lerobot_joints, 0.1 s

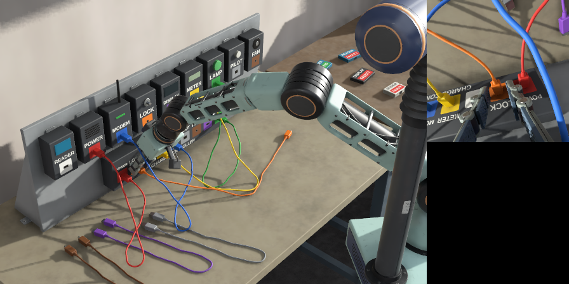R joints -75 51 -21 74 4 26 22, 425 640 95, 42 36 -83, -65 76 0, 32. Torso joints 369. Base. Camera -1042 616 1209, 81 -9 -58, -12 -99 0
{"j1.pos": -75.0, "j2.pos": 51.1, "j3.pos": -20.7, "j4.pos": 74.1, "j5.pos": 4.5, "j6.pos": 25.6, "j7.pos": 22.1, "grip.pos": 23, "t1.pos": 369.1, "forward.pos": 0.0, "left.pos": 0.0, "turn_left.pos": 0.0}

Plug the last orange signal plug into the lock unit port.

{"j1.pos": -75.8, "j2.pos": 49.8, "j3.pos": -21.1, "j4.pos": 75.5, "j5.pos": 4.2, "j6.pos": 25.7, "j7.pos": 22.4, "grip.pos": 23, "t1.pos": 369.2, "forward.pos": 0.1, "left.pos": 0.1, "turn_left.pos": 0.0}
